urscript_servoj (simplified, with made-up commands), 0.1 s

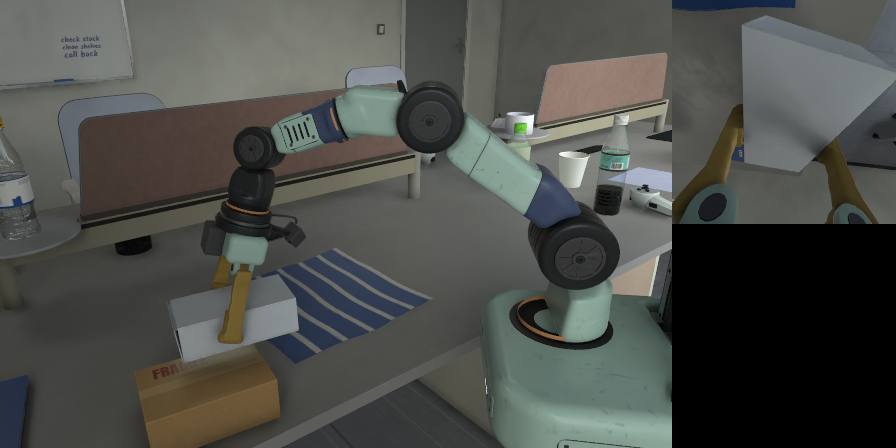R joints -1 40 68 12 56 -39, 483 44 125, 26 17 -95, -57 82 -1, 84. Torso joints 618. Camera 212 584 471, 19 -91 -36, -98 -19 -4
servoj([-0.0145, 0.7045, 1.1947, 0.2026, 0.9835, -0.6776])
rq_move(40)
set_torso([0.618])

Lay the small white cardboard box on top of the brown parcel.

servoj([-0.1073, 0.8600, 0.9596, 0.1911, 1.0437, -0.6156])
rq_move(49)
